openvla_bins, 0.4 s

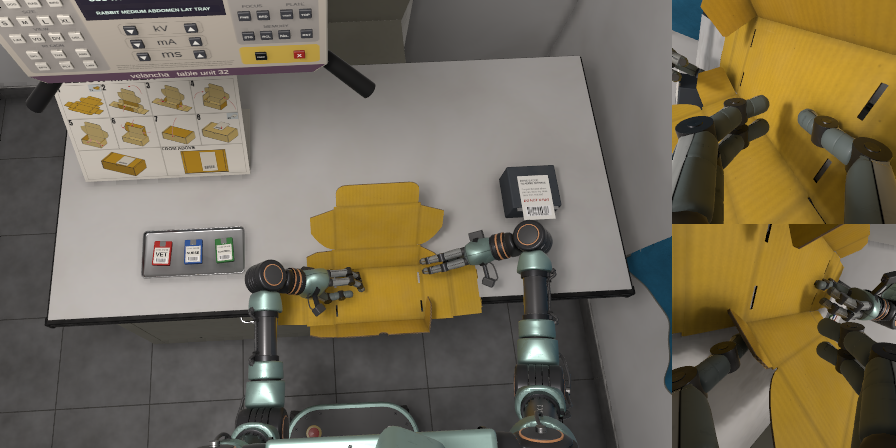R 228 91 1417, -84 25 49, -48 10 -87, 60, tips 0 -39 146, 12 37 147, -12 37 147. L 39 154 1433, 82 17 55, -53 59 61, 25, tips 0 21 145, 12 -21 147, -12 -21 146. Base. Camera 2234, 1 -33 -94

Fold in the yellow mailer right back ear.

90 135 120 127 116 133 119 128 128 128 128 128 128 128 128 128 128 128 128 128 128 128 86 128 128 127 128 128 128 128 128 128 128 128 128
